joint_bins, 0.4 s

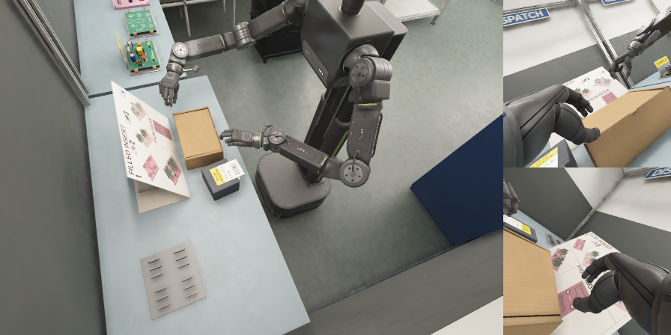R joints 45 25 -31 61 95 -52 -63, 662 -130 1013, 26 44 -86, 48 72 51, 34, tips 13 16 105, 20 62 105, 5 62 106, -8 34 56, -18 32 50. L joints 18 47 -56 115 -42 -28 100, 498 86 980, 55 -46 -70, -73 16 -67, 28, tips 12 -19 105, 20 -59 106, 5 -60 105, -8 -34 56, -18 -33 50. Torso joints 839. Base. Camera 680 694 1839, -23 -45 -86, -94 35 7

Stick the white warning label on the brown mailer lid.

115 129 133 136 140 132 112 105 128 128 129 128 129 128 128 129 129 128 128 128 128 128 128 73 130 144 136 41 74 159 53 129 121 126 128 132 127 128 130 127 128 128 126 128 128 127 129 128 128 128
